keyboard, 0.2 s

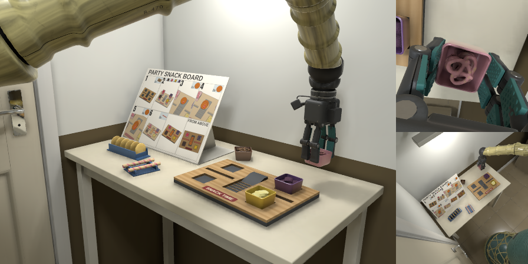R 326 323 938, 1 100 1, 80 -1 59, 55. Base. Camera 417, 0 27 96, 100 0 0

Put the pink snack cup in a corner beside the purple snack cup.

> a52 r2 w17 q1 x4
